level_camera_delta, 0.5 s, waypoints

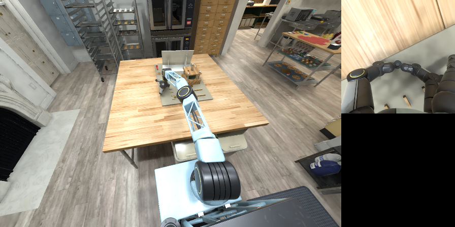R -101 871 1047, -23 97 12, 32 -4 95, 13, tips 0 -21 157, 30 124 157, 0 16 160, -30 122 159. Base. Camera 1790, 0 77 64, 100 0 0

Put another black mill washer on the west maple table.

R501505501500500500487t500501500i500485511m500494498r500490508 B500500500
